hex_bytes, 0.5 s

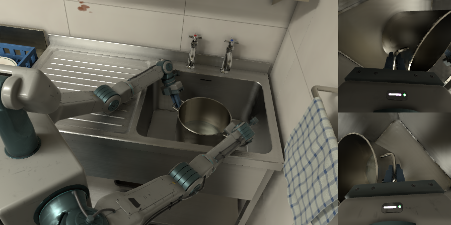R 374 1030 931, 5 79 61, 74 38 -55, 9. L 123 1032 1128, 40 83 -38, 69 -55 -47, 9. Camera 1197, 5 69 72, 100 -7 0

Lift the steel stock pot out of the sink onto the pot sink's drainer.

6AF7267628D85D6953FFF7FA7A878D8147718C9FFF
